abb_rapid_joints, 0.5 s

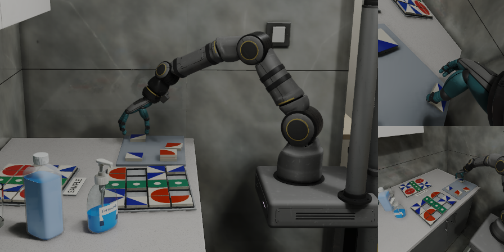R joints 26 28 -4 87 34 36 -52, 558 -201 960, 0 0 -100, 100 2 0, 60, tips 13 3 105, 18 76 105, 3 76 105. Torso joints 517. Base. Camera 416 1590 1490, -2 -96 -27, -100 2 1
MoveAbsJ [26.1,28.4,-3.5,87.4,33.8,36.0,-52.4], vmax, fine, tool0;
g_MoveTo 59.6;
Set_thumb [12.5,3.4,104.8];
Set_index [18.1,75.5,105.4];
Set_middle [3.1,75.5,105.0];
Set_torso [517.4];
Set_base [0.0,0.0,0.0];

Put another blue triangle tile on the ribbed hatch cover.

MoveAbsJ [31.2,32.4,-3.0,82.9,35.7,38.2,-57.2], vmax, fine, tool0;
g_MoveTo 59.7;
Set_thumb [12.6,3.3,104.8];
Set_index [18.1,75.4,105.4];
Set_middle [3.2,75.7,105.1];
Set_base [0.1,0.0,0.0];
